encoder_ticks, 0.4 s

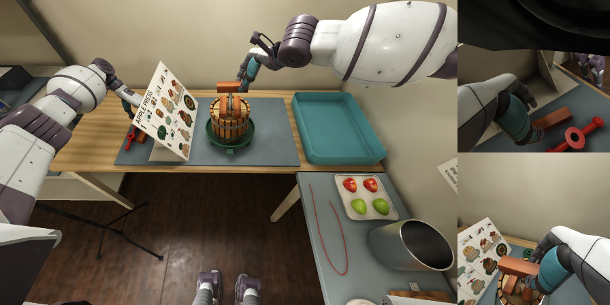R joints 107 42 -100 112 58 -47 88, 695 19 349, -4 45 -89, 100 9 1, 25, tips 21 33 153, 30 78 154, 5 78 154. L joints 71 43 -56 37 102 -96 -99, 708 513 97, -18 1 -98, 2 100 0, 47, tips 21 -24 154, 30 -91 155, 6 -91 154. Torso joints 545. Base. Head 6 56. Camera 130 7 732, 56 6 -83, 11 -99 0
3261,2528,905,3320,2709,1517,3049,25,21,33,153,30,78,154,5,78,154,2860,2539,1413,2474,3204,953,919,47,21,-24,154,30,-91,155,6,-91,154,545,0,0,2048,2117,2686

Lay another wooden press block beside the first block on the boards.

3216,2519,892,3316,2653,1534,3073,10,23,52,148,30,66,151,6,73,152,2859,2540,1413,2475,3204,953,918,46,22,-24,154,30,-91,155,6,-91,154,545,0,0,2048,2117,2685
